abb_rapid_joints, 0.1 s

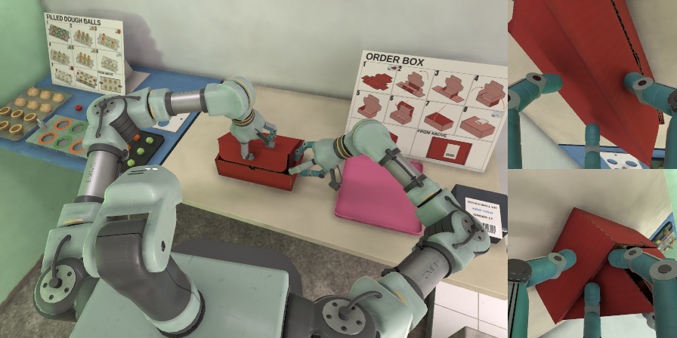R joints 65 44 -57 98 123 -81 -13, 531 -106 879, 10 71 -69, 9 69 72, 40, tips 0 -28 146, 24 14 147, -24 14 147. L joints 101 18 -90 96 114 -104 104, 557 25 939, 35 -5 -94, -93 13 -35, 71, tips 0 45 147, 37 -22 146, -37 -21 146. Torso joints 249. Base. Camera -82 -161 1593, 62 19 -76, 20 -98 -8
T_ROB_R: MoveAbsJ [65.3,43.9,-57.3,98.4,123.5,-81.0,-13.5], vmax, fine, tool0;
T_ROB_R: g_MoveTo 39.6;
T_ROB_R: Set_thumb [0.0,-27.7,146.4];
T_ROB_R: Set_index [24.0,14.2,146.5];
T_ROB_R: Set_middle [-24.1,13.7,146.6];
T_ROB_L: MoveAbsJ [101.0,18.2,-89.7,96.4,113.7,-103.6,103.5], vmax, fine, tool0;
T_ROB_L: g_MoveTo 70.9;
T_ROB_L: Set_thumb [0.0,44.7,147.1];
T_ROB_L: Set_index [37.0,-21.6,146.4];
T_ROB_L: Set_middle [-37.2,-21.2,146.4];
Set_torso [249.2];
Set_base [0.0,0.0,0.0];

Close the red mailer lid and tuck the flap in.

T_ROB_R: MoveAbsJ [65.0,43.6,-57.8,97.9,122.9,-81.5,-13.5], vmax, fine, tool0;
T_ROB_R: g_MoveTo 36.8;
T_ROB_R: Set_thumb [0.0,-27.6,146.4];
T_ROB_R: Set_index [24.1,-3.8,143.6];
T_ROB_R: Set_middle [-27.1,0.7,145.6];
T_ROB_L: MoveAbsJ [100.9,18.0,-89.7,96.0,113.5,-103.6,103.3], vmax, fine, tool0;
T_ROB_L: g_MoveTo 69.3;
T_ROB_L: Set_thumb [0.0,41.6,147.0];
T_ROB_L: Set_index [37.5,-21.8,146.7];
T_ROB_L: Set_middle [-37.9,-21.4,146.3];
Set_base [0.0,0.1,0.0];
